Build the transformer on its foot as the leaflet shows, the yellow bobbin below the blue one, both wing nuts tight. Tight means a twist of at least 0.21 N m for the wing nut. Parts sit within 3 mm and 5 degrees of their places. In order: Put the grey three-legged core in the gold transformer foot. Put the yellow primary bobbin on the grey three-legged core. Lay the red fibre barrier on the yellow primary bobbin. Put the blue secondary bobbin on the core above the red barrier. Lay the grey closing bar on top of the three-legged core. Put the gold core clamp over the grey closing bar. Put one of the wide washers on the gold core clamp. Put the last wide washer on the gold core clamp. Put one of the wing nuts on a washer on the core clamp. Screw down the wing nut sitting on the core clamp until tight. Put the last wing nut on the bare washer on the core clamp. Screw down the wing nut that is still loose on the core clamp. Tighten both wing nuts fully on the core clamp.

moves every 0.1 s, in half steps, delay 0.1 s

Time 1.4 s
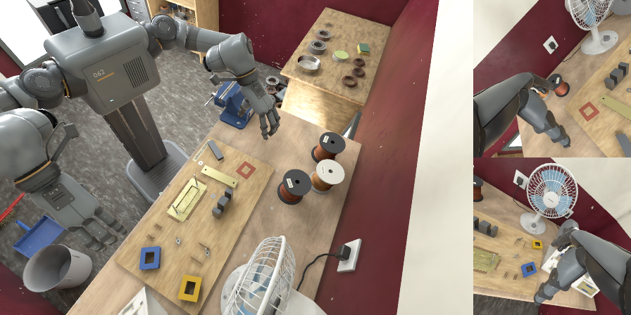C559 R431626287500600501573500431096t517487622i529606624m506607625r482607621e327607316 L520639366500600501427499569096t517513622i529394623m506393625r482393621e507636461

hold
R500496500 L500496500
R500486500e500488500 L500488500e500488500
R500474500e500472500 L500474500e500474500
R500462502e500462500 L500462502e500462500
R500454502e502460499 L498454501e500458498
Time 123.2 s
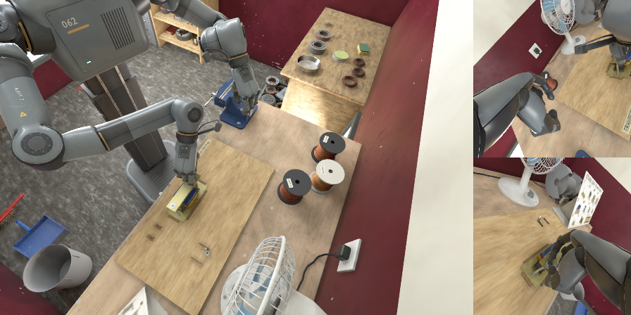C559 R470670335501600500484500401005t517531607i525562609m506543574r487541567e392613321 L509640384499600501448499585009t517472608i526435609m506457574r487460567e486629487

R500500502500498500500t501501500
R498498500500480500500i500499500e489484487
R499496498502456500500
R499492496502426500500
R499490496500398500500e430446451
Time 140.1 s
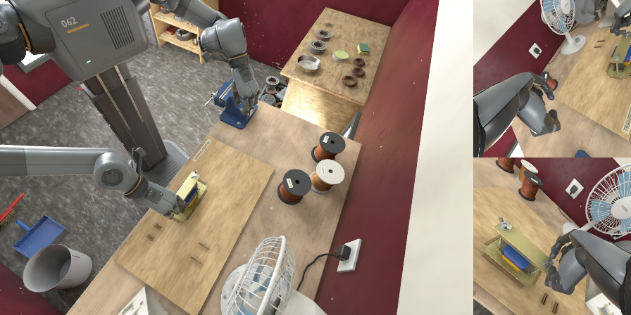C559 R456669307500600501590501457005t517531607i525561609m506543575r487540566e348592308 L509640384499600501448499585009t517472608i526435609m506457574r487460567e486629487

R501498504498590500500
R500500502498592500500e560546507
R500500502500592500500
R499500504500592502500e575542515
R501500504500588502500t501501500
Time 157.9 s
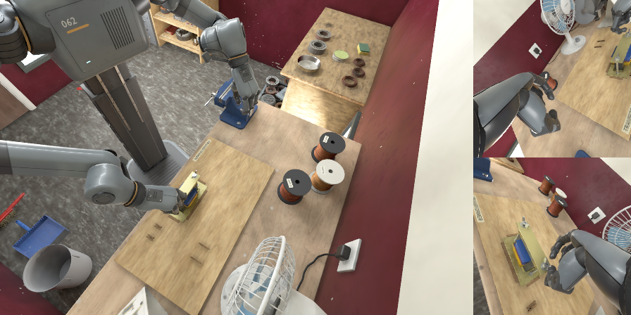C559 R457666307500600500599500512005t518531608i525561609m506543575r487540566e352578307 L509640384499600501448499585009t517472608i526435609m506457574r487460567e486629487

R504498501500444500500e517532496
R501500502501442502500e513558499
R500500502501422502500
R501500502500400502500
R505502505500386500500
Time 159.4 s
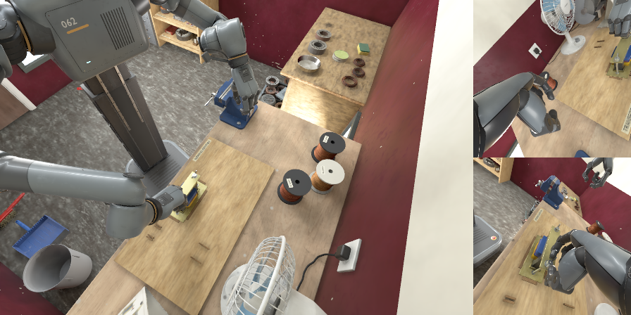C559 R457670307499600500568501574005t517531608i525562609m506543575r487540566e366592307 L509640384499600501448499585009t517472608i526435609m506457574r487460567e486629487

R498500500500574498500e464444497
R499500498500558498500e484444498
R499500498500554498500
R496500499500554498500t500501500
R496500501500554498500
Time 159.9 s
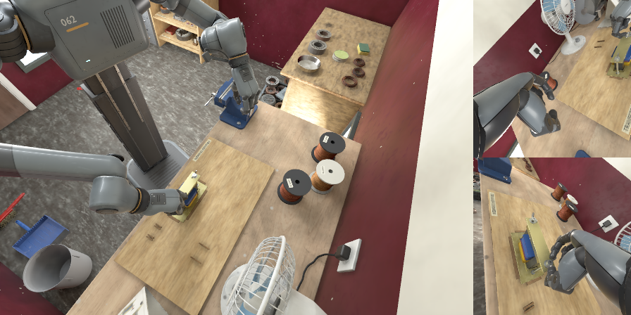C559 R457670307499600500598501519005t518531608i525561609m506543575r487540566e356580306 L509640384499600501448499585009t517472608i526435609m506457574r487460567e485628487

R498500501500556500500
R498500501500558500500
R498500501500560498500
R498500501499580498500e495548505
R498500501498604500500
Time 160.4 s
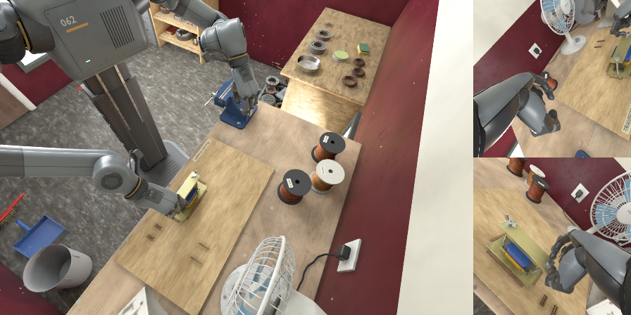C559 R456670307499600501594501465004t517532608i525562609m506543575r487540566e349588307 L509640384499600501448499585009t517472608i526435609m506457574r487460567e485629487

R500500502498616500500t501500500
R499500504500618500500e571552506
R499500504500618500500
R501498504498616501500
R500500506500596502500
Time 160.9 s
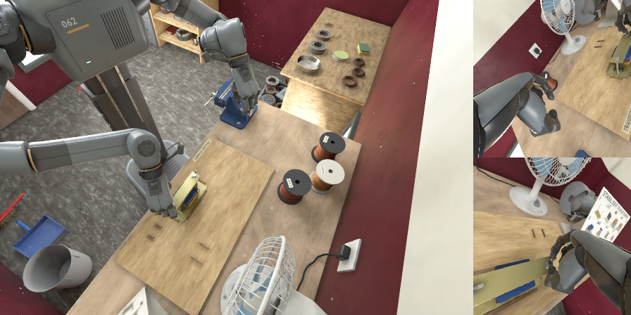C559 R456670308501600501514501401005t517531608i525561609m506543575r487540566e362603309 L509640384499600501448499585009t517472608i526435609m506457574r487460567e486629487

R500500506500570502500e561528520
R501500504500540502500
Rt501500499
hold
hold
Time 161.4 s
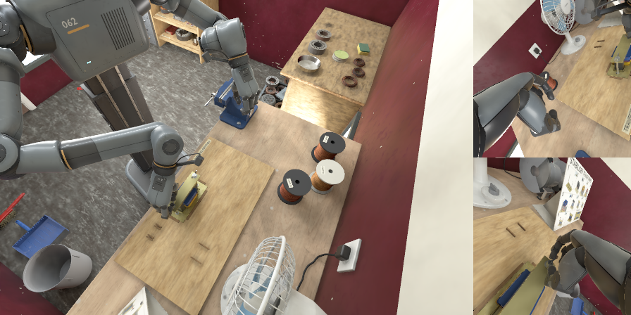C559 R456670309501600500470500405005t517531608i525561609m506543575r487540566e375610313 L509640384499600501448499585009t517472608i526435609m506457574r487460567e486629487

R500496500500476502500
R500494498500448500500t500501500
R499492496500416500500
R497490495502394500500e415444476
R497488495502384500500e408434481
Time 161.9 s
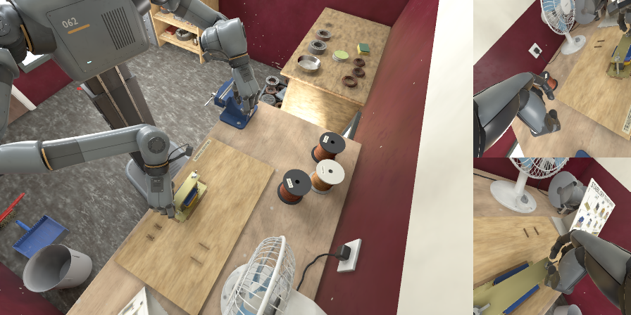C559 R456669308500600500516500401004t518531607i525561609m506543575r487540566e367606310 L509641384499600501448499585009t517472608i526435609m506457574r487460567e486629487

R501488496500384500500e418438489
R502490499500382498500e429440496
R504488499502386499500e453440498
R502492499502406499500e482446498
R503496497502426499500e505448495
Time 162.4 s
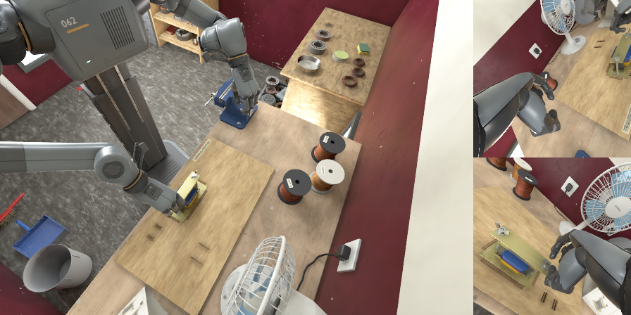C559 R456666308499600500594501466004t518532607i525561609m506543575r487540566e349589308 L509640384499600501448499585009t517472608i526435609m506457574r487460567e486629487

R503498497502436499500
R503496497500440498500e532448498
R503496497500444500500
R502498499500446500500
R501500502500446502500e517532496
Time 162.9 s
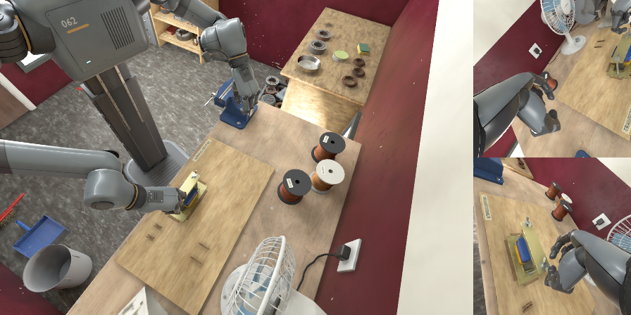C559 R457666307500600500597500522004t518532607i525561609m506543575r487540566e354576307 L509640384499600501448499585009t517472608i526435609m506457574r487460567e486629487

R503500503500444502500e513558499
R501502502501426502500e529566501
R501500502502402500500
R503502505502388500500
R505506505500384500500
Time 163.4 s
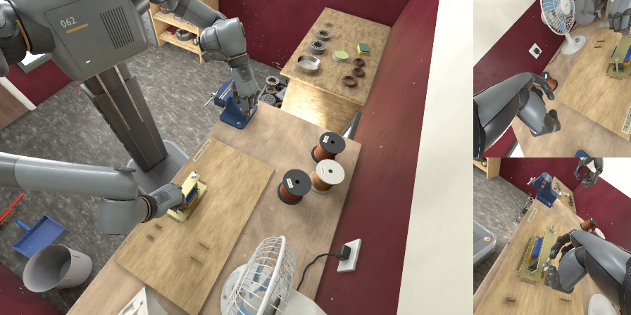C559 R457666307500600500559500581004t518532607i525561609m506543575r487540566e362589307 L509640384499600501448499585009t517472608i526435609m506457574r487460567e486629487

R505510505500400502500e604520522
R501516502500426502500e585510522
R498516500500470502500
R497514497498522501500
R495508495498570501500
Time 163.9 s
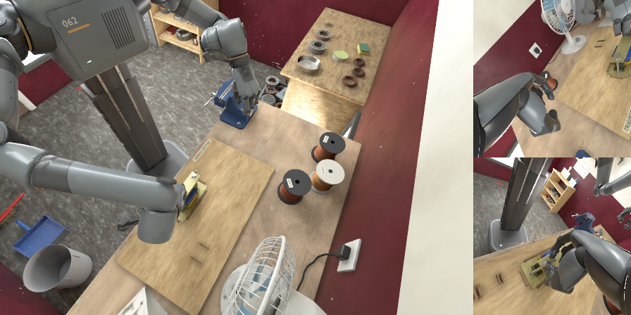C559 R458669308500600501502499600004t518532607i525561609m506543575r487540566e383595311 L510641385499600501448499585009t517472608i526435609m506457574r487460567e486629487

R495504495498600501500e403482477
R495500495500608500500
R497500495500606498500
R497500497500594498500t500499501e427454494
R498498500500574498500e460438496
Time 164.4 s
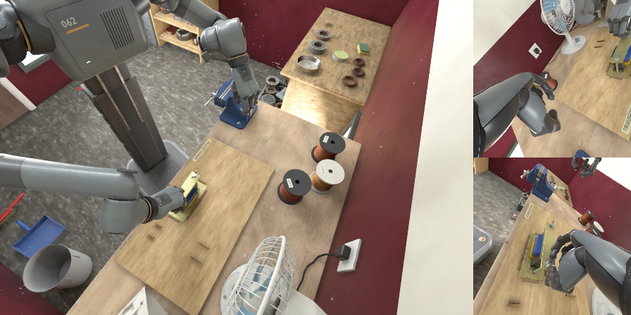C559 R457670307499600500579501562004t517532607i525562609m506543575r487540566e362591307 L509640384499600501448499585009t517472608i526435609m506457574r487460567e486629487

R499500498500560498500e482440498
R499500498500554498500
R496500499498552500500
R496500501500554500500
R498500501500556498500
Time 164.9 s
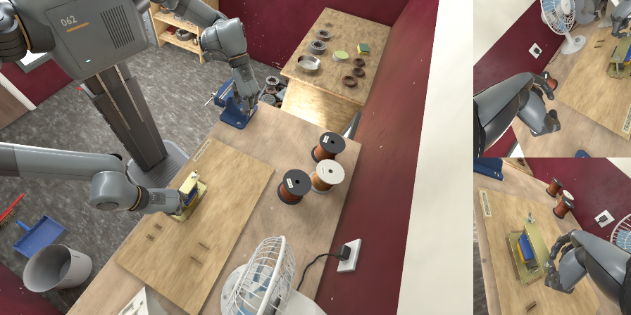C559 R457670307499600500599501512005t517531608i525562609m506543575r487540566e355579306 L509640384499600501448499585009t517472608i526435609m506457574r487460567e485629487

R498500501500558498500t501500499
R498500501500558498500
R498500501499576498500t501501499
R498500501498600500500e516554504
R497500503500614500500
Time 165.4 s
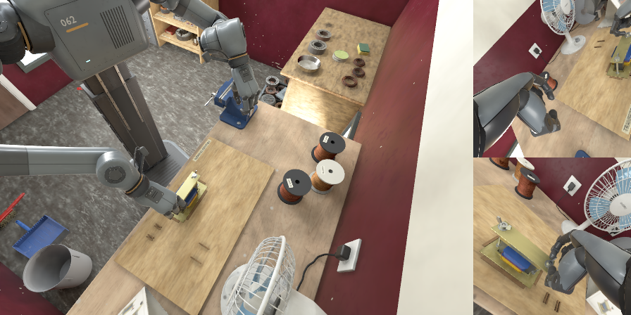C559 R456670307500600501587501451005t517531607i525562609m506543575r487540566e349590308 L509640384499600501448499585009t517472608i526435609m506457574r487460567e485629487

R499498504498618500500
R499498504498618500500e584554511
R501498504500618500500
R501498504500600502500
R500500506499578504500t501501500e569532522
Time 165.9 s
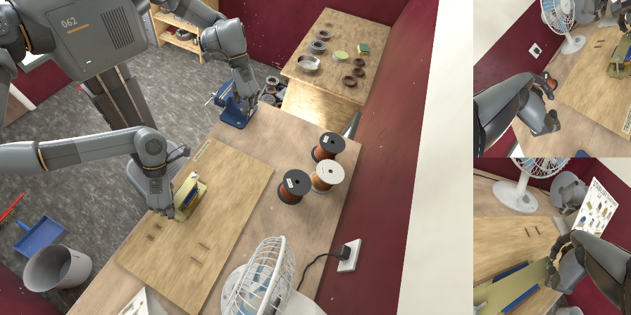C559 R456670308502600501498501400005t517531607i525561609m506543575r487540566e366605310 L509640384499600501448499585009t517472608i526435609m506457574r487460567e486629487

R501500504499546504500
hold
hold
R500496500500476500500
R500494498500448500500
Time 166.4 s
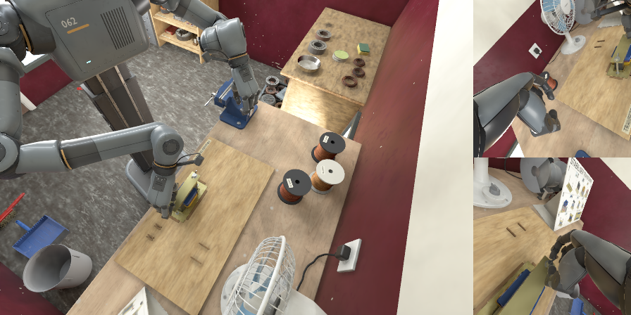C559 R456670309501600500472500404005t517531608i525561609m506543575r487540566e375610313 L509640384499600501448499585009t517472608i526435609m506457574r487460567e486629487

R499492496502418500500t501501500
R497490495502394500500e415446476
R497488495500384500500t499500500e410436481
R499488498500382500500t499499500e418436489
R502490499502382500500e435440496
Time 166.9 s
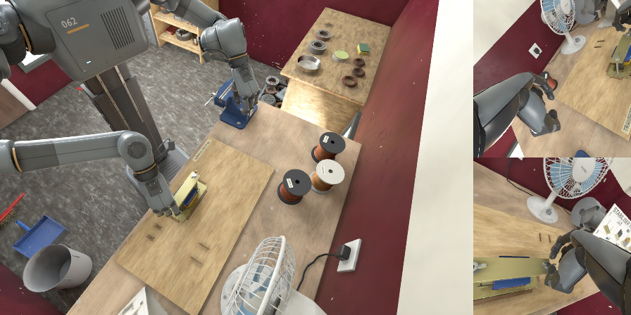C559 R456668308499600500556501417004t517532608i525561609m506543575r487540566e358599308 L509640384499600501448499585009t517472608i526435609m506457574r487460567e486629487

R504490499502386499500e453438498
R503492497502406499500
R503496497502428499500
R502498499502438499500e522448495 Le500500498
R503498497500440498500
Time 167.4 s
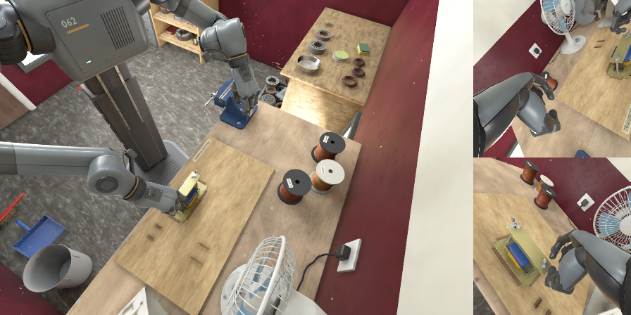C559 R456666308499600501600501491005t517531608i525561609m506543575r487540566e349584307 L509640384499600501448499585009t517472608i526435609m506457574r487460567e486629487

R503496497500444500500
R504498499500446500500
R503498503500446500500e517530496
R501500504502442500500e511558499
R500502502501426502500e533568500
